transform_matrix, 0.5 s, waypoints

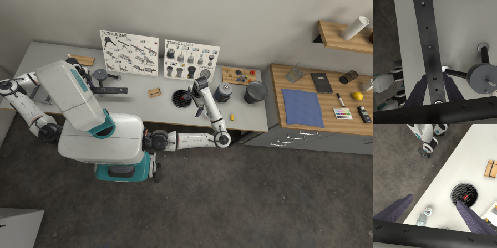R 329 -429 254, 0 0 -100, 90 43 0, 128. L 463 271 126, -1 0 -100, 100 8 -1, 44. Base. Camera -161 -278 1218, 35 -11 -93, 2 -99 12
right matrix: -0.429 0.903 -0.002 0.329 0.903 0.429 -0.003 -0.429 -0.002 -0.003 -1.000 0.254; gripper: 0.128
left matrix: -0.083 0.996 -0.012 0.463 0.997 0.083 -0.005 0.271 -0.004 -0.013 -1.000 0.126; gripper: 0.044
base: 0.000 0.000 0.000

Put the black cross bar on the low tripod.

right matrix: -0.429 0.903 -0.001 0.328 0.903 0.429 -0.002 -0.430 -0.001 -0.002 -1.000 0.255
left matrix: 0.025 1.000 0.000 0.612 1.000 -0.025 0.005 0.250 0.005 0.000 -1.000 0.175; gripper: 0.034
